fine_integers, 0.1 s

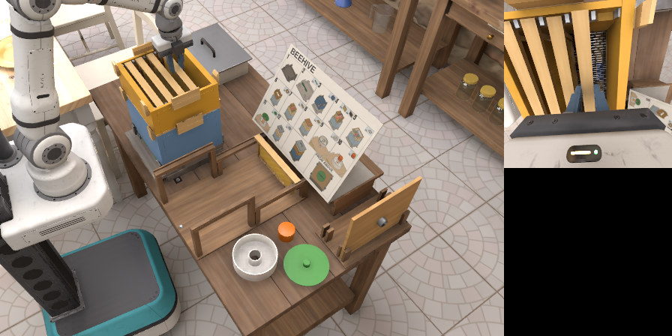R 486 158 344, 0 3 -100, 99 14 0, 21. Base. Camera 226 -966 1288, 25 56 -79, 91 -42 0
48569,15830,34384,-20431,-23608,-280,2117,0,0,0

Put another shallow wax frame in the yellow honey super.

48574,16027,33673,-20567,-23744,-40,1017,8,4,5
